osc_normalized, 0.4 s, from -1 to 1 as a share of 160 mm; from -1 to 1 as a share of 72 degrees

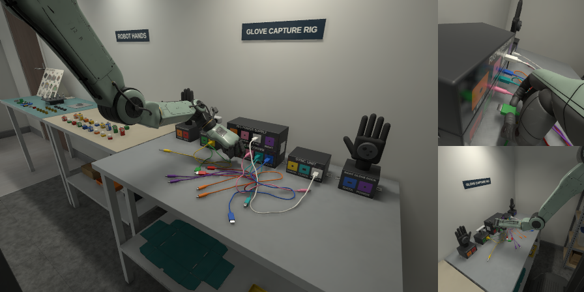R 688 -99 33, 34 -9 -94, -8 -99 7, 6, tips 22 38 129, 24 72 132, 8 54 75, -13 52 68. Base. Camera -70 -559 467, 74 53 -40, 59 -81 1

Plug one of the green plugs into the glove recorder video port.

[0.096, -0.008, 0.005, 0.012, -0.002, -0.001, 1.00, 0.000, 0.000, 0.000, 0.000, 0.000, 0.000, 0.000, 0.000, 0.000, 0.000, 0.000, 0.000, 0.000, 0.000, 0.000]
